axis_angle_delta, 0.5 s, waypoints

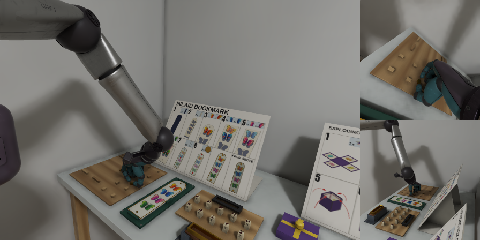R 567 14 5, 2 5 -100, 40 91 5, 10, tips 17 29 106, 18 65 108, 6 43 74, -10 40 66, -22 39 60. Base. Camera -6 -306 423, 93 25 -26, 27 -96 4

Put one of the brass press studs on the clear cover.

position: 0.1 0.1 -0.2; gripper: 0.3; thumb: 0.0 0.4 0.0; index: 0.0 -0.5 0.0; middle: 0.0 0.0 -0.1; ring: 0.0 0.0 -0.1; little: 0.0 0.0 -0.1
base: 0.0 0.0 0.0
